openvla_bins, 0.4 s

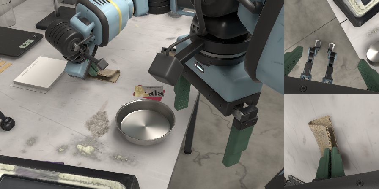R -148 -72 936, 19 32 93, -30 92 -25, 2. L 87 45 431, -1 78 63, -44 -56 70, 110. Camera 567, 1 -78 -63

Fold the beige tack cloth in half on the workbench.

127 133 127 129 129 127 43 128 128 128 128 128 128 255
